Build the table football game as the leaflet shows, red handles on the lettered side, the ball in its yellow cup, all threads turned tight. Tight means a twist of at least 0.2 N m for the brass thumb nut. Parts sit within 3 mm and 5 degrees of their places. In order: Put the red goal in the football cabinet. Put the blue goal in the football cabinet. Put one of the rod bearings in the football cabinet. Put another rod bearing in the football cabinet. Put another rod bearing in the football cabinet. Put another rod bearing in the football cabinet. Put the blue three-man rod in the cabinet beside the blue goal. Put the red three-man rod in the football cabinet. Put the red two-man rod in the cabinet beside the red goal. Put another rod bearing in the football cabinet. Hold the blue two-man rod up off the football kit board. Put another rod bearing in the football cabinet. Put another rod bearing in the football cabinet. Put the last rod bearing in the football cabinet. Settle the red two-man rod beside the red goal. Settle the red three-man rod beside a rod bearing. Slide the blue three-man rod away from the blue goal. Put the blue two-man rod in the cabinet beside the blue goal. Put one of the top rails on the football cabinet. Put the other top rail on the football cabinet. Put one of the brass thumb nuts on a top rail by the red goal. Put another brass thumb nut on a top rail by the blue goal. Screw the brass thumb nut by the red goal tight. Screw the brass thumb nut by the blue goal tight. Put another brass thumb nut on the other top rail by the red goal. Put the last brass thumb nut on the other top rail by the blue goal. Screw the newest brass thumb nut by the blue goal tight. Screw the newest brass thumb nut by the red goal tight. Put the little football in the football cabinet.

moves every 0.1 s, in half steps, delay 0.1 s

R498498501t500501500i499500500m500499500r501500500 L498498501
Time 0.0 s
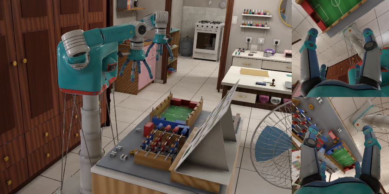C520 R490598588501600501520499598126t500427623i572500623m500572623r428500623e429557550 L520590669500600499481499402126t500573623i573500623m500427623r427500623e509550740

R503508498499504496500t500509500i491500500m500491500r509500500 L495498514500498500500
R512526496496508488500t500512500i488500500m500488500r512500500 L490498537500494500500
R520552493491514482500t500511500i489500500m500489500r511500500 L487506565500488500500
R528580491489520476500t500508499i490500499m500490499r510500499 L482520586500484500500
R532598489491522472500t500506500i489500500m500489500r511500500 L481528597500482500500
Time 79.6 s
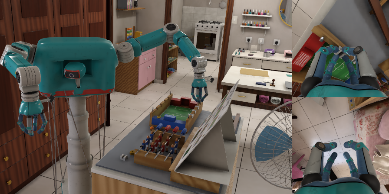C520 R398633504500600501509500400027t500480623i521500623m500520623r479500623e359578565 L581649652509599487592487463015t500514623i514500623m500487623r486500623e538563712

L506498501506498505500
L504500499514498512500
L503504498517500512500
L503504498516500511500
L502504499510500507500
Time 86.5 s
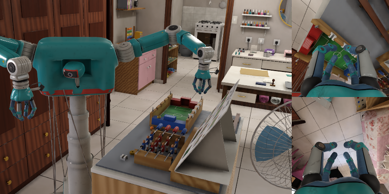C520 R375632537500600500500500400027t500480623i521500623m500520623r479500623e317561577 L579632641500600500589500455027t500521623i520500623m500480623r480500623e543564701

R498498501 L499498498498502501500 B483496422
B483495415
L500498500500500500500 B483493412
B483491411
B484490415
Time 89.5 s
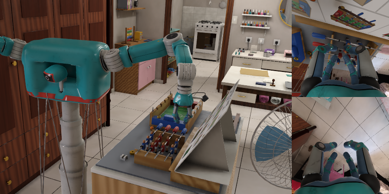C520 R311633536500600500456500410027t500480623i521500623m500520623r479500623e277561599 L540632539500600501560501420027t500521623i520500623m500480623r480500623e535564611

hold
hold
hold
hold
hold
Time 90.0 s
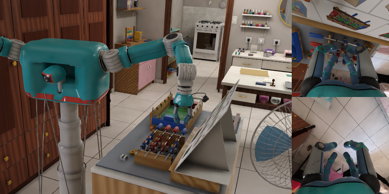C520 R311632533500600500457500410027t500480623i521500623m500520623r479500623e276561595 L540632538500600500560500420027t500521623i520500623m500480623r480500623e534564608

hold
hold
hold
hold
B500500500
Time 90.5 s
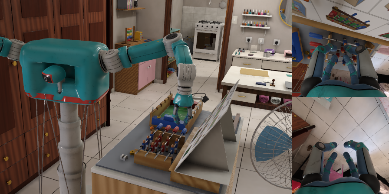C520 R311632533500600500457500410027t500480623i521500623m500520623r479500623e276561595 L540632537500600500560500420027t500521623i520500623m500480623r480500623e534564608

B501500504
B503500510
B504500520
B506501528
R502496503 L502498506 B508502533
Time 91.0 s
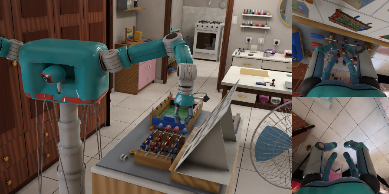C520 R313632530500600500459500409027t500480623i521500623m500520623r479500623e277561591 L542632540500600500562500421027t500521623i520500623m500480623r480500623e534564611

L502498503 B510503537
R500500497 B511504542
B513505547
R501496502 B514506550
L501498502 B516508552
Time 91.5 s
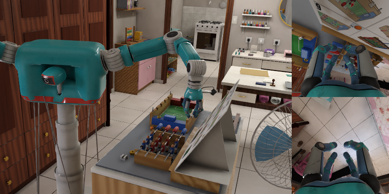C520 R331632513500600500475500403027t500480623i521500623m500520623r479500623e285562567 L555632561500600500574500433027t500521623i520500623m500480623r480500623e536564629

R502498499 B517510557
B519512559
L501498502 B521514557
B523516558
B524518561
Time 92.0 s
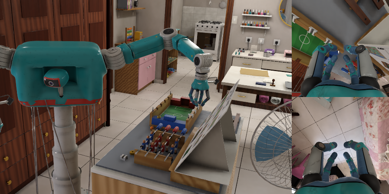C520 R365632492500600500501500400027t500480623i521500623m500520623r479500623e307562532 L569632598500600500589500455027t500521623i520500623m500480623r480500623e531564658

B524519564
B524521564
B524524563
B524526563
R501498502 B523527564
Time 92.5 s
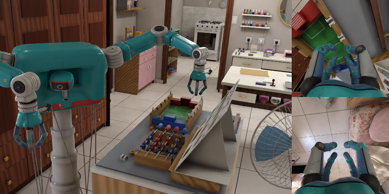C520 R410632477500600500531500405027t500480623i521500623m500520623r479500623e342562498 L572632640500600500599500484027t500521623i520500623m500480623r480500623e518564686

B522530562
B522532559
B521535556
B520536555
B518539551
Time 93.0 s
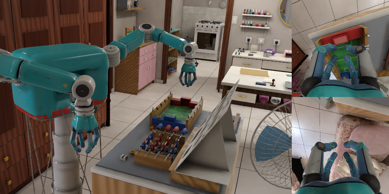C520 R456632476500600500558500418027t500480623i521500623m500520623r479500623e385562475 L564632678500600500599500513027t500521623i520500623m500480623r480500623e499564707

B517541545
L500498500 B515543539
B513544534
L501498502 B511546528
B509548521
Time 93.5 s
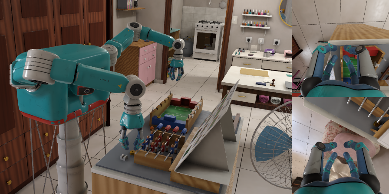C520 R496632485500600500577500436027t500480623i521500623m500520623r479500623e430562466 L548632708500600500592500538027t500521623i520500623m500480623r480500623e477564720

B507549515
B504550509
R497498500 L500498500 B502552502
L497496500 B501553493
L497496500 B499554486
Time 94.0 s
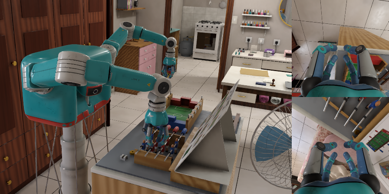C520 R512632492500600500583500444027t500480623i521500623m500520623r479500623e445562466 L540632719500600500588500548027t500521623i520500623m500480623r480500623e469564723

hold
Lr499500500
hold
hold
L498498501
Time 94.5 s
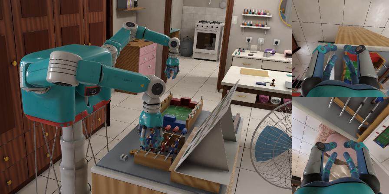C520 R507632489500600500581500442027t500480623i521500623m500520623r479500623e440562465 L543632716500600500589500545027t500521623i520500623m500480623r480500623e473564721

hold
hold
hold
hold
R496496501500502500500 L498496497i501500501m500499501 B500500500
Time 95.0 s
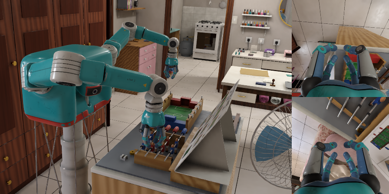C520 R508632489500600500581500442027t500480623i521500623m500520623r479500623e441562465 L544632715500600500589500545027t500521623i520500623m500480623r479500623e473564721

R482488499500514500500 L494490479t500501500i502500501m500498501r499500500
R463480498500528500500 L491486454500502500500i502500500m500498500
R444480492500542500500 L479490428
R432484496499550498500 L473496410
R431490492500552500500 L477502400500502500500
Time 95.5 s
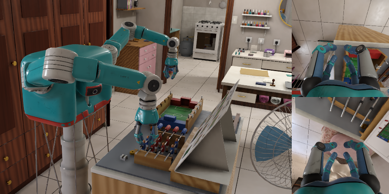C520 R501630488500600500569500427027t500480623i521500623m500520623r479500623e435558462 L542630706500600500590500544030t500521624i521500623m500479623r479500623e472563722

R433492491500552500500e442478479 L481504394500504500500
R431492492500554500500e438478481 L478502394
R431490495500554500500 L476500398500502500500
R429492496500554500500 L476502398
R432492493500554500500 L477502397498504501500
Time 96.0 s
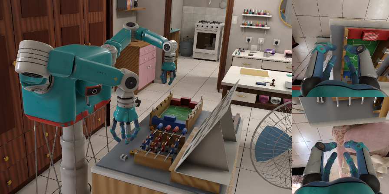C520 R482628486501600500526500403027t500480623i521500623m500520623r479500623e419553457 L536632678500600501591500542030t500521624i522500623m500478623r479500623e478564720

R431494492500554500500 L477504397
R430494493500552500500 L476502398
R431494495500552500500 L476502398500502500500
R432496493501554502500 L476504398500504500500e569510453
R432498493501554502500 L477504397
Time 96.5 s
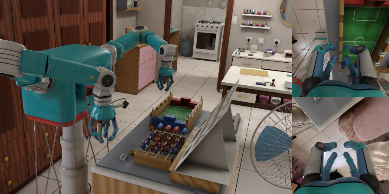C520 R463627484501600500476500403027t500480623i521500623m500520623r479500623e400553453 L529633650499600500592500540030t500522624i522500623m500478623r479500623e494568712

R431496492500552500500 L477502397499502498500
R430496493498552501500 L476504398
R431498495498550501500 L477504400500502500500
R439500496500530500500 L477506400500504500500
R451502495500506500500 L476506398
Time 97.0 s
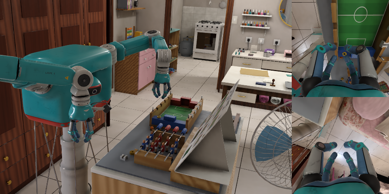C520 R445626482500600500433500425027t500480623i521500623m500520623r479500623e381558452 L523635623500600500592500538030t500522624i522500623m500478623r479500623e513572694

R469504496501478502500 L477504397e548510401
R484504499501458502500 L479504398500502500500e540506400
R496504501500452500500 L479506398500504500500e531508392
R498504501500456500500 L476506398
R497502500500474500500 L476506398499502498500
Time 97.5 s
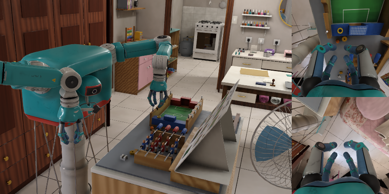C520 R438628482501600500450500413027t500480623i521500623m500520623r479500623e372562453 L517637595500600501593500536030t500522624i522500623m500478623r479500623e525575666

L476506398499502498500
R500498500500498500500 L476506398497504500500
L476506398
L477506400499502498500
L476506398
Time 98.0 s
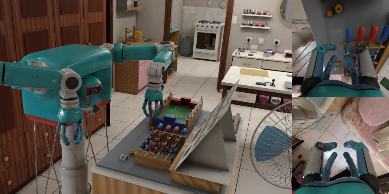C520 R438628481501600500461500408027t500480623i521500623m500520623r479500623e372562453 L510639567500600500594500533030t500522624i522500623m500478623r479500623e526578637

L477506400500502500500
L479510406
L485524436499494498500
L492532469499488498500
L496522491497490500500
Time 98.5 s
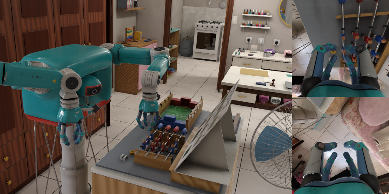C520 R438629481501600500461500408027t500480623i521500623m500520623r479500623e372562453 L505643542500600501594500534030t500521624i522500623m500478623r479500623e518582613

L499506498
hold
hold
hold
hold
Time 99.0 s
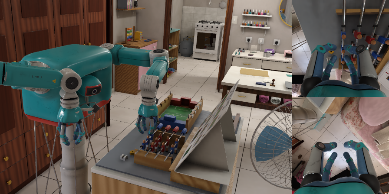C520 R438628481501600500461500408027t500480623i521500623m500520623r479500623e372562453 L505646541500600500592500538030t500521624i522500623m500478623r479500623e517584612

R498498501 L498498501
hold
hold
L502508489
R498498501 L503520480
